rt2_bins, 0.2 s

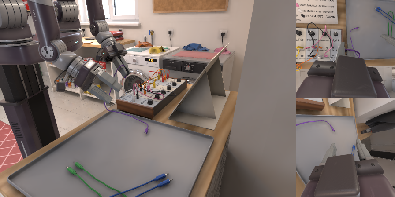R 439 -269 1040, 77 4 -64, 62 -30 73, 65. L 431 -73 1051, 55 -34 -76, -51 -86 1, 9. Base. Camera 655 -825 1286, -16 89 -42, 99 16 -3

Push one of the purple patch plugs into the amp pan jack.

0 160 123 134 98 163 127 79 131 150 121 127 128 144 255 128 128 128
